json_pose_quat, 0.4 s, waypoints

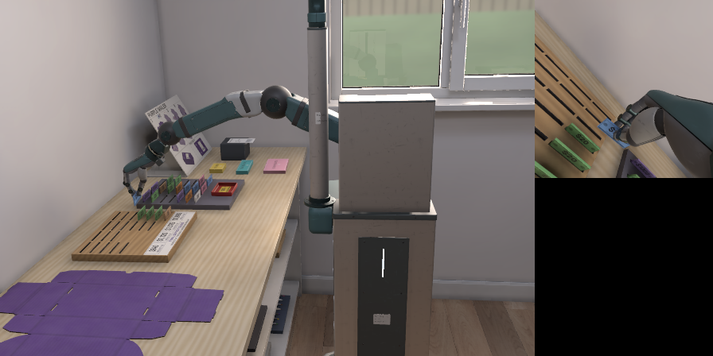R 113 778 94, 9 9 -99, -2 100 9, 0, tips 14 40 125, 23 54 126, 6 55 125. Base. Camera -1574 95 698, 94 14 -31, 13 -99 -4
{"arm": {"position": [0.113, 0.778, 0.094], "rotation": [0.043, -0.007, 0.998, 0.047], "gripper": 0.000, "thumb": [0.014, 0.040, 0.125], "index": [0.023, 0.054, 0.126], "middle": [0.006, 0.055, 0.125]}, "base": [0.000, 0.000, 0.000]}

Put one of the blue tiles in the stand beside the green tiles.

{"arm": {"position": [0.114, 0.778, 0.094], "rotation": [0.042, -0.008, 0.998, 0.047], "thumb": [0.015, 0.048, 0.123], "index": [0.023, 0.051, 0.124], "middle": [0.006, 0.051, 0.124]}, "base": [-0.033, 0.000, 0.000]}
